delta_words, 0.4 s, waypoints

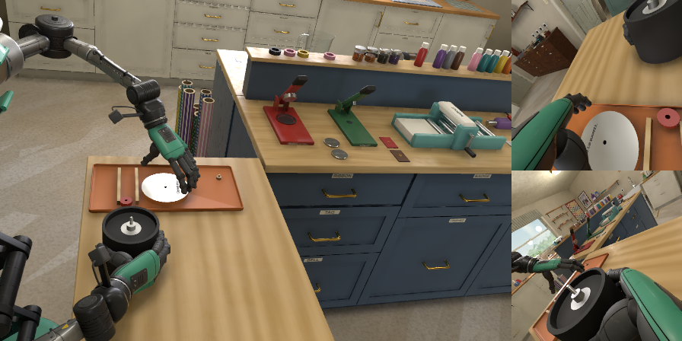R -138 693 689, -42 26 87, 90 -1 44, 96, tips 15 -13 122, 20 109 122, 4 108 125, -13 107 122, -28 101 103. L -111 715 949, 0 100 0, -81 0 59, 96, tips 15 28 114, 21 -121 114, 4 -122 115, -13 -123 111, -29 -118 91. Camera 1622, 10 56 82, 98 -17 0

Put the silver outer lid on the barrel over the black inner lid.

R away 1 tipaway 0 close 5t500532504i500486504m501485501r500490503 L left 1 down 33 ccw 1t500500500i500500500m500501500r500500499l500500500
